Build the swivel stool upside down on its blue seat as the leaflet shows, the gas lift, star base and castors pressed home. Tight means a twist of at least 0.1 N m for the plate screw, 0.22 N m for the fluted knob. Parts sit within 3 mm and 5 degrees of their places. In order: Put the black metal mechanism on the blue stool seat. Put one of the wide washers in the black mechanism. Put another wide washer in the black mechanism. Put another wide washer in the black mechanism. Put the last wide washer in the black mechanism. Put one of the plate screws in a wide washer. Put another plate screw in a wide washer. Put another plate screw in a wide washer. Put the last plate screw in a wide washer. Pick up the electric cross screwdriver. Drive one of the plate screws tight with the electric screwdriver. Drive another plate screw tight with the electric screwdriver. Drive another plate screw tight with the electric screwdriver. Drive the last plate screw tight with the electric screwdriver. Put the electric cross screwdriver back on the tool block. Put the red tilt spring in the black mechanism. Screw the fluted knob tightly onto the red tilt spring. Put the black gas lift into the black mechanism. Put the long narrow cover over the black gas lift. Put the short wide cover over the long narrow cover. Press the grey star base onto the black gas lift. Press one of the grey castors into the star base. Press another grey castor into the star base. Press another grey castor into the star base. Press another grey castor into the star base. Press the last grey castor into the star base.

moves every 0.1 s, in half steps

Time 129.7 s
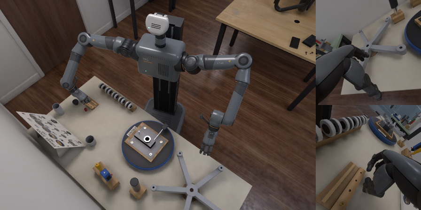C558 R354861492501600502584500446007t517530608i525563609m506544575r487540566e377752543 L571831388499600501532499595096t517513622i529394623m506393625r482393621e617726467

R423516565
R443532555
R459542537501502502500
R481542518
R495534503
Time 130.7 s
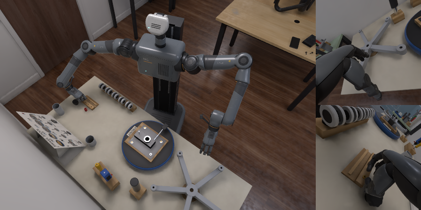C558 R340871505501600502584501445007t517530608i525563609m506544575r487540566e378767541 L571831388499600501532499595096t517513622i529394623m506393625r482393621e617726467

hold
R500500500
R500508500
R501516502
R501518502
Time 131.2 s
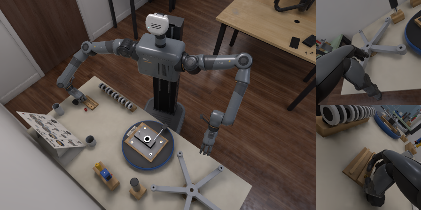C558 R340874505501600502584500445007t517530608i525563609m506544575r487540566e378769540 L571831388499600501532499595096t517513622i529394623m506393625r482393621e617726467

R498514501
R500512500
R502512499
R500508500
hold
hold
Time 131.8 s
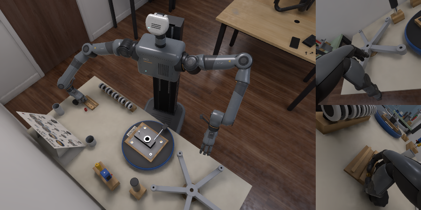C558 R340876505500600502584501445006t517530608i525563609m506544575r487540566e378772539 L571831388499600501532499595096t517513622i529394623m506393625r482393621e617726467

Rt500504500i500495500
R500502500
Ri500495500
Rt500503500i500495500
Ri500495500
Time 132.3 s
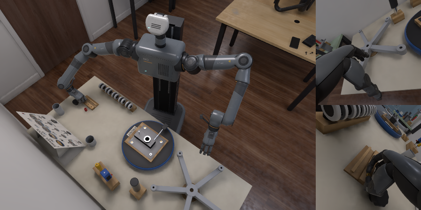C558 R340876505500600502584501445000t517534608i525557609m506544575r487540566e378772539 L571831388499600501532499595096t517513622i529394623m506393625r482393621e617726467

Rt500499499i500499499m500500499
Rm500500498r500500498
Ri500501499m500500497
Rt500502500i500499500r500500498
hold
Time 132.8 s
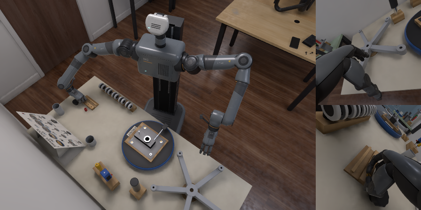C558 R340876505501600502584501445001t517533607i525557608m506544572r487540564e378772539 L571831388499600501532499595096t517513622i529394623m506393625r482393621e617726467

Rm500500499r500500499
R500496500
R500488500t501501500
R500476500
R500464500m500500501
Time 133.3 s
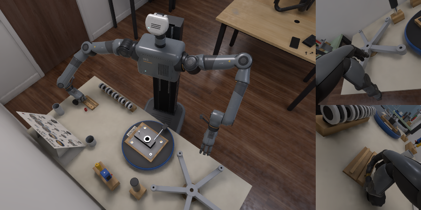C558 R340874505500600502584501445000t517533607i525557609m506544571r487540564e378769540 L571831388500600501532499595096t517513622i529394623m506393625r482393621e617726467

R513460484e493456512
R537462454r500500501e493448507
R557470431e495452503
R569478420e497462499 L502500499
R572484416499502498500e496474491
